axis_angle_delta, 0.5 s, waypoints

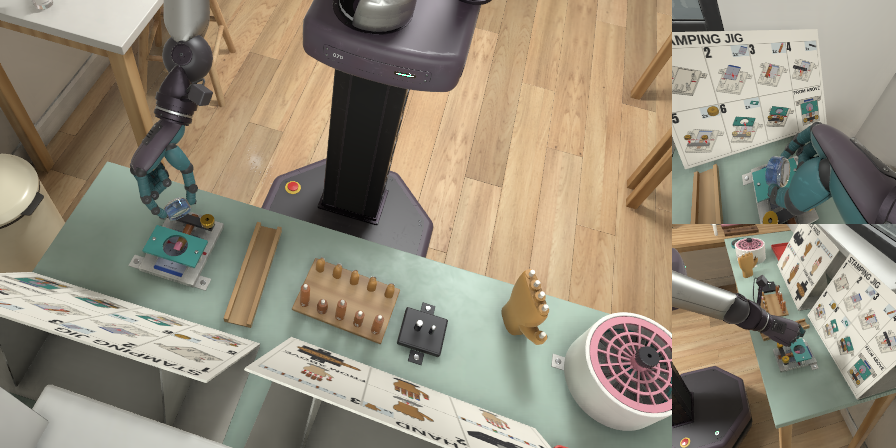R 454 -213 130, 34 44 -83, 78 -63 -1, 22, tips 15 21 124, 15 72 125, 6 45 63, -10 43 56, -22 41 51. Base. Camera 909 142 942, -53 -10 -84, -29 95 7

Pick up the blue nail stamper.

position: -4.1 -10.3 -3.7; rotation: 0.54 -0.34 0.77 24.0; gripper: 0.7; thumb: 0.1 1.4 -0.3; index: 0.1 -1.5 -0.3; middle: 0.0 0.0 0.0; ring: 0.0 0.0 0.0; little: 0.1 0.0 0.0
base: 0.0 0.0 0.0
